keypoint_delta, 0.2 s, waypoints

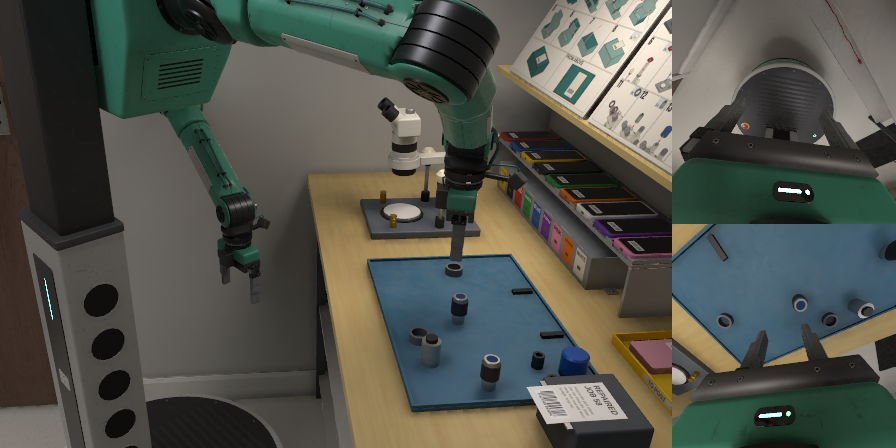R 227 550 1068, 0 100 -1, -21 -1 -98, 50. L -221 842 1399, 0 100 0, 68 0 -73, 110. Base. Camera 1494, 1 43 90, 100 -2 0

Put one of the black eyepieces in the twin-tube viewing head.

R506534464502500500498500501 L500500500500500500500500500 B500500500
